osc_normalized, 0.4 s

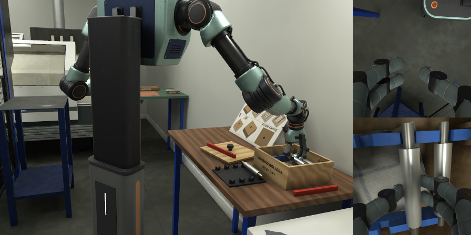R 430 -537 76, 17 -10 -98, 75 -64 19, 15, tips 0 -17 145, 12 15 146, -12 15 147. L 302 299 137, 0 0 -100, -100 0 0, 18, tips 0 18 145, 12 -17 147, -12 -17 147. Base. Camera -788 -681 525, 82 51 -24, 54 -84 3

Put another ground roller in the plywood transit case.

[0.004, 0.008, -0.058, -0.033, 0.020, 0.000, 1.00, 0.000, 0.000, 0.000, 0.000, 0.000, 0.000, 0.000, 0.000, 0.000, 0.002, 0.001, -0.001, 0.000, 0.000, 0.000, 0.72, 0.000, 0.000, 0.000, 0.000, 0.000, 0.000, 0.000, 0.000, 0.000, 0.000, 0.000, 0.000]
